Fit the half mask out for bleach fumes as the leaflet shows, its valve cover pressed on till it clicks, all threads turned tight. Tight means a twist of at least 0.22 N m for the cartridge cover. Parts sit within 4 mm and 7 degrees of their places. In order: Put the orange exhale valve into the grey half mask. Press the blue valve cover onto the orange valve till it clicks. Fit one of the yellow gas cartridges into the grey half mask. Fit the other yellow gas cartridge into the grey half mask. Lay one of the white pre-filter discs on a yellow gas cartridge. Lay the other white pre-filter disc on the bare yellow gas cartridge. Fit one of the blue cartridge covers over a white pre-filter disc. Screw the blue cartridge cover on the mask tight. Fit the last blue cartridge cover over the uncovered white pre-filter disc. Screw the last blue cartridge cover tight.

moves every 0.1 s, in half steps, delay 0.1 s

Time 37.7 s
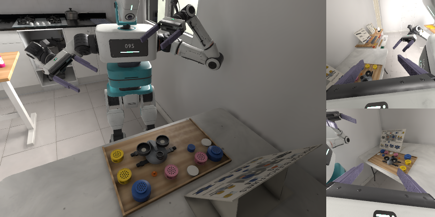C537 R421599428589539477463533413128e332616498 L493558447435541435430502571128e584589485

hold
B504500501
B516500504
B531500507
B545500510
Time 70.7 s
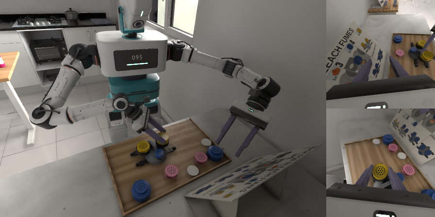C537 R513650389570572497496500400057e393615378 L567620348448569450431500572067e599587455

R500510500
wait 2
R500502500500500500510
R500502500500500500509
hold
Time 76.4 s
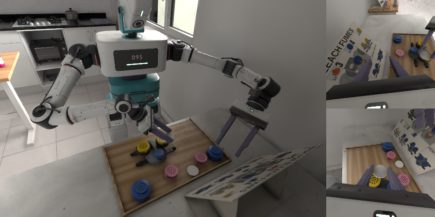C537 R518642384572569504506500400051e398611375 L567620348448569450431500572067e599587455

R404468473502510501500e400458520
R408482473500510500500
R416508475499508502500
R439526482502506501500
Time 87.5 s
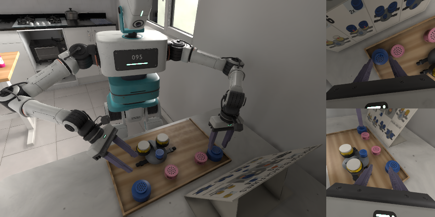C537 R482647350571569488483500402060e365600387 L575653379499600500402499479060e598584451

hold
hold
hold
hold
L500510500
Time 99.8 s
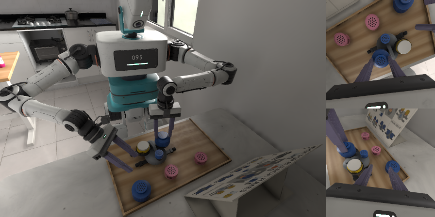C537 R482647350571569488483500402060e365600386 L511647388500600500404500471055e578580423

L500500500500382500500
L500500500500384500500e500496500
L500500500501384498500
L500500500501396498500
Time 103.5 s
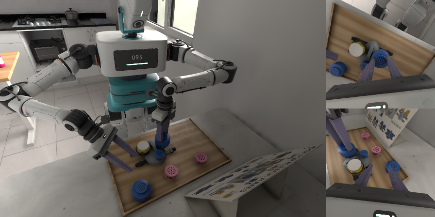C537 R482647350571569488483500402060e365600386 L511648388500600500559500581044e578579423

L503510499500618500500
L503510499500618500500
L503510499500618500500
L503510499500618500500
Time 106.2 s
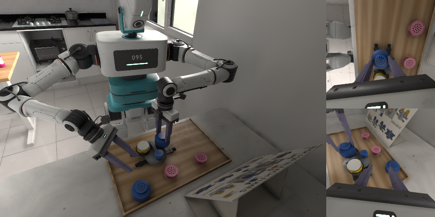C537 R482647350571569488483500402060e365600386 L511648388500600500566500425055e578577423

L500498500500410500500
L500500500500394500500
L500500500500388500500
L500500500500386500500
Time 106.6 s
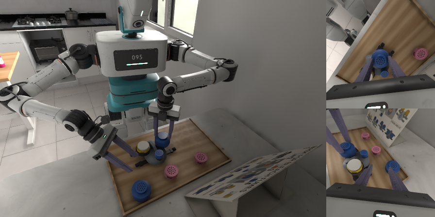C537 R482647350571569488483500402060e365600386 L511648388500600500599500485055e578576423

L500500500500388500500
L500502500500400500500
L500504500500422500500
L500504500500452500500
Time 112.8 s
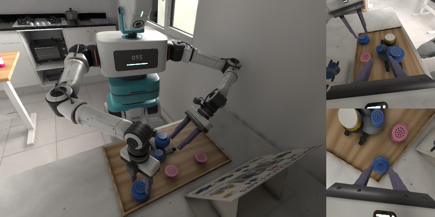C537 R491655331500600500582500442060e425586367 L525647377436569468455500589060e602590466

hold
R500510500
R502520501
R502524501
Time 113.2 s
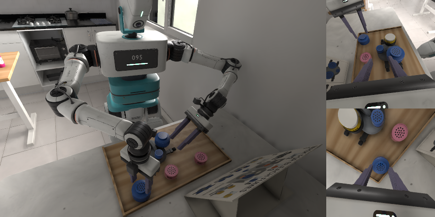C537 R491656331500600500582500442060e425587367 L525647377436570468455500589060e602590465

R502522501
R500514500
hold
hold
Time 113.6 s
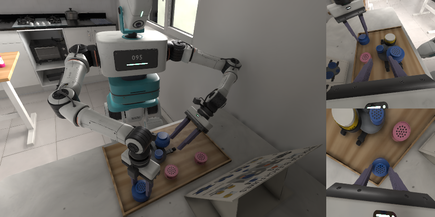C537 R491660332500600500582500442060e425589367 L524647377436570468455500589060e602590465

R500500500500500500460
R500500500500500500460
R500500500500500500460
hold
R500498500500500500460
R500500500500500500490
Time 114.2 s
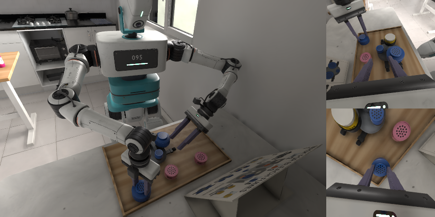C537 R491660332500600500582500442045e425589367 L524647377436570468455500589060e602590465

R500498500500500500490
R499486502500500500490
R500472504500494500500
R499452520500474500500
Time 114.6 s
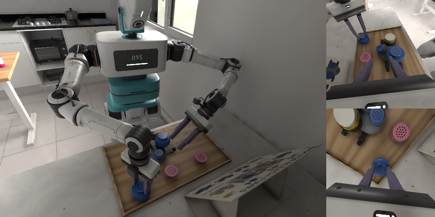C537 R491658332500600500582500443044e425588367 L524647377436570468455500589060e602590465

R499440538500450500500
R497446555502426501500
R495462567502410501500
R495468570502404501500
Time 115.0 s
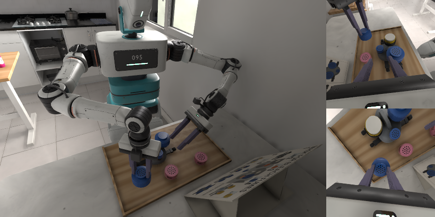C537 R491647341500600500599500484044e420583366 L524647377436570468455500589060e602590465

R495468571502402501500
R496468572502402501500
R496468572502402501500
R495468571502404501500
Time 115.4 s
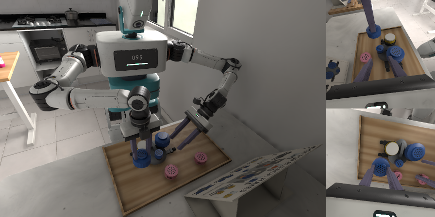C537 R490640357500600499583500555044e415580365 L524647377436570468455500589060e602590465

R495470570502404501500
R496476568502406501500
R497486562500414500500
R499508542500442500500
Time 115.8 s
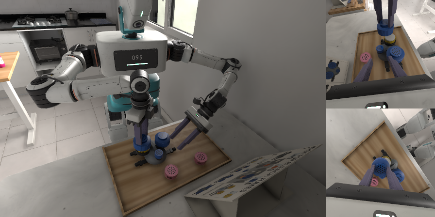C537 R489634372500600500526500597044e414577365 L525647377436570468455500589060e602590465

R499528520502472501500
R499532506
R500522500
R500510500
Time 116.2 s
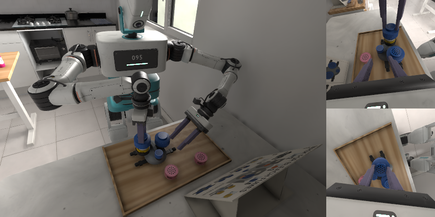C537 R488639376500600500506500600044e415580365 L524647377436570468455500589060e602590465

R500504500
R500502500
hold
hold
R498516504494500495500
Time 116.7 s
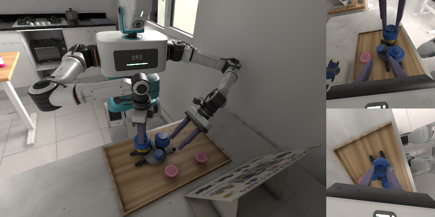C537 R488640376500600500506500600044e415580365 L524647377436570468455500589060e602590465

R495530506489500490500
R495530506489500487500
R498524504492500489500
R503514499497500494500
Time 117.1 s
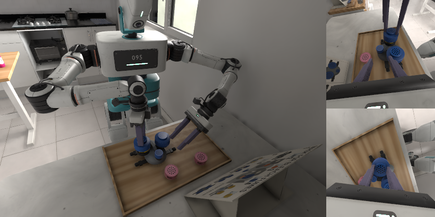C537 R488644377506600494507506600044e410583365 L524647377436570468455500589060e602590465

R505506494
R508502493507500508500
R508504493512500515500
R505508496510500512500
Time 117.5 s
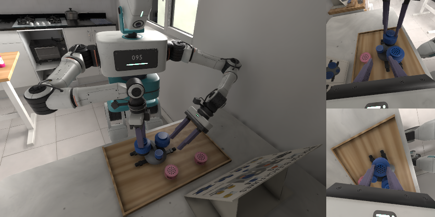C537 R489647377506600495507505600044e411584365 L524647377436570468455500589060e602590465

R501510498504500505500
R500510500
hold
hold
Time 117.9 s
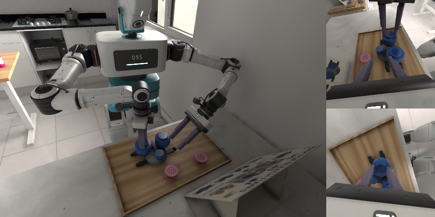C537 R489647376501600500506500600044e414584365 L524647377436570468455500589060e602590465

R500510500499524502500
R498508499501554503500
R498510499500584500500
R498510499500606500500
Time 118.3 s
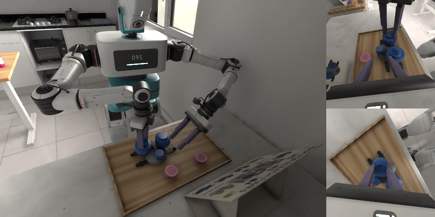C537 R489647376500600500533500594044e415584366 L524647377436570468455500589060e602590465

R498510499500616500500
R498510499500618500500
R498510499500618500500
R498510499500620500500
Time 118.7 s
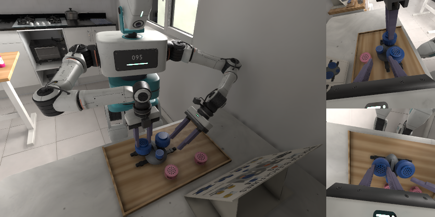C537 R489647376500600500593500537044e415586366 L524647377436570468455500589060e602590465

R498510499500620500500
R498510499500620500500
R497510501500618500500
R497510501500618500500
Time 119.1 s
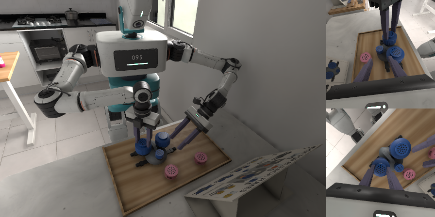C537 R489647376500600500587500450044e415588366 L524647377436570468455500589060e602590465

R497510501500620500500
R497510501500620500500
R497510501498618499500
R497510501498618499500
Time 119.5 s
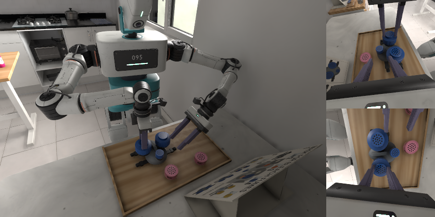C537 R489647376500600500516500401044e416590366 L524647377436570468455500589060e602590465

R497510501500620500500
R499510502500620500500e500498500
R499510502500618500500e498494499
R499510502500618500500
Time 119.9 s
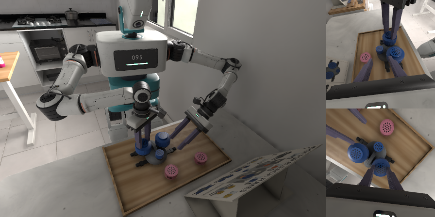C537 R489648376500600500433500425044e416592367 L524647377436570468455500589060e602590465

R499510502500618500500
R499510502500618500500
R499510502500620500500e498496499
R500510500500620500500e496492498
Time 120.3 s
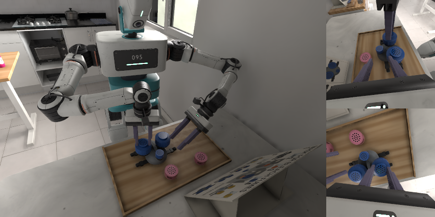C537 R489648376500600500400500505044e416593367 L524647377436570468455500589060e602590465

R500510500501618498500e497504501
R500508500501614498500
R500504500500594500500
R500500500500568500500
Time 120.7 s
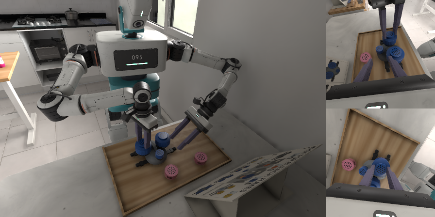C537 R489648376500600500438500578044e416592367 L524647377436570468455500589060e602590465

R500500500500538500500
hold
hold
R500500500500500500511
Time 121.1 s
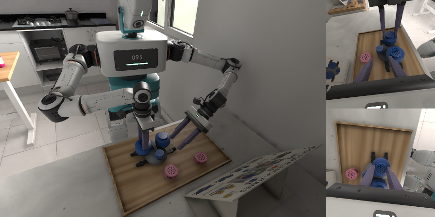C537 R489648376500600500458500591044e416594367 L524647377436570468455500589060e602590465

hold
hold
hold
R500500500500496500500
R500498500500476500500
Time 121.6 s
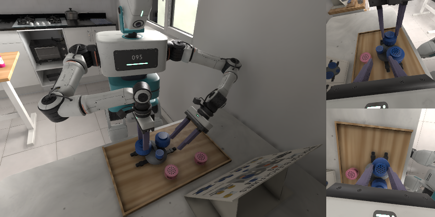C537 R489648376500600500457500590055e416594367 L525647377436570468455500589060e602590465

R499496502500450500500
R497496501500420500500
R498498499500396500500
R500500500500386500500
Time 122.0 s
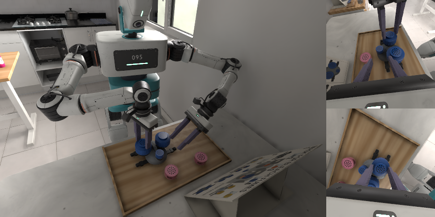C537 R489647376500600500421500562055e416592367 L525647377436570468455500589060e602590465

R502500501500384500500
R500500500500382500500
R498500499500382500500
R500500500500384500500
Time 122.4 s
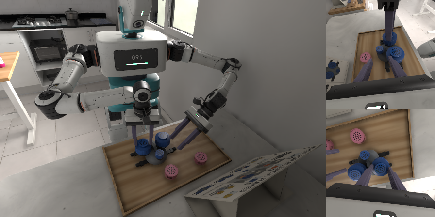C537 R489647376500600500402500478055e415589366 L525647377436570468455500589060e602590465

R500500500500384500500
R500500500500384500500
R500500500502384501500
R500500500502382501500
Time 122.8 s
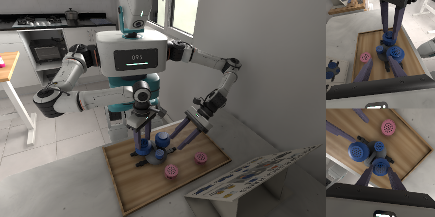C537 R489647376500600500455500411055e415587366 L524647377436570468455500589060e602590465

R500500500500382500500
R500500500500384500500
R500500500500384500500
R501500498500384500500
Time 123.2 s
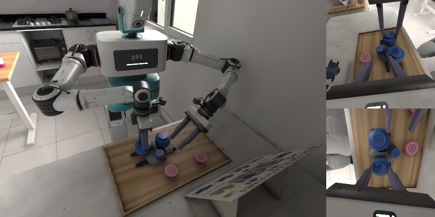C537 R489647376500600500541500409055e415585366 L524647377436570468455500589060e602590465

R500500500500384500500
R500500500502384501500
R500500500502384501500
R500500500500382500500
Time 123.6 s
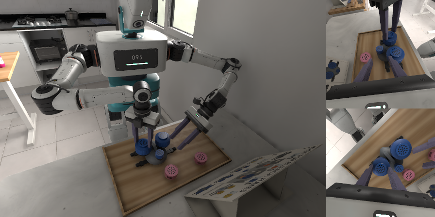C537 R489647376500600500596500474055e415584365 L524647377436570468455500589060e602590465

R500500500500382500500
R500500500500384500500
R500500500500384500500
R500500500500384500500
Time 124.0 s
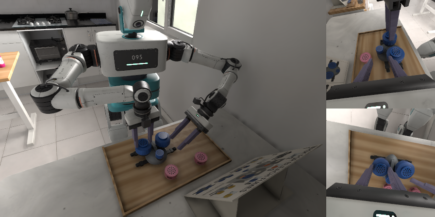C537 R489647376500600500581500558055e415583365 L524647377436570468455500589060e602590465

R500502500500388500500
R500502500500408500500
R500502500500434500500
R500502500500464500500
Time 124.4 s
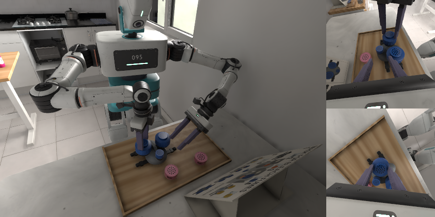C537 R489647376500600500519500598055e415582365 L524647377436570468455500589060e602590465

hold
hold
R500500500500500500460
R500500500500500500460
R500500500500500500460
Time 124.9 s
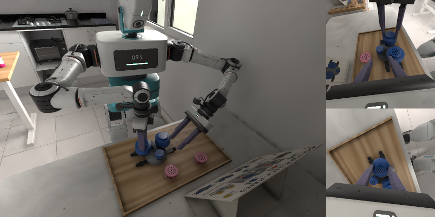C537 R489648376500600500509500600055e415582365 L524647377436570468455500589060e602590465

hold
R500500500500500500490
R500500500500500500490
R500500500500504500490
R500504500500526500500
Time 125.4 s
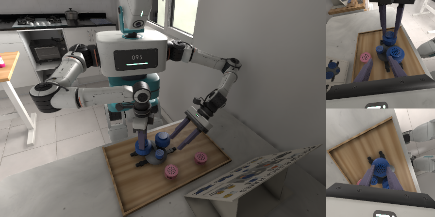C537 R489648376500600500509500600044e415582365 L524647377436570468455500589060e602590465

R500508500500552500500
R500508500500580500500
R500508500500604500500
R500510500500616500500
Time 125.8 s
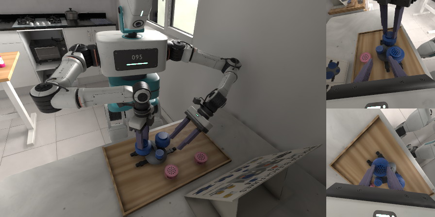C537 R489648376500600500544500590044e415583365 L524647377436570468455500589060e602590465

R500510500500618500500
R500510500500618500500
R498510499500618500500
R498510499500618500500
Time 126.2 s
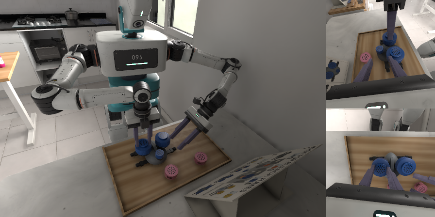C537 R489648376500600500597500523044e415584365 L524647377436570468455500589060e602590465

R498510499500618500500
R498510499500618500500
R498510499500618500500
R498510499500618500500
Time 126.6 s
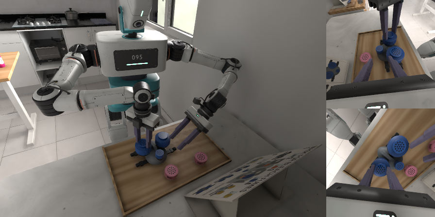C537 R490648376500600500580500440044e415586366 L525647377436570468455500589060e602590465

R498510499500618500500
R498510499500618500500
R497510501500618500500
R497510501500618500500
